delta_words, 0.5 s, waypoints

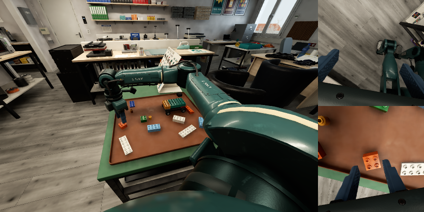R -188 372 389, 1 100 0, 70 -1 -71, 42. L -407 270 -142, 0 100 1, 71 0 70, 110. Base. Head -44 37. Camera 1293, 0 60 80, 100 0 0

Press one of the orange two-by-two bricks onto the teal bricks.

R left 3 down 4 near 2 tipaway 0 L right 0 B500500500
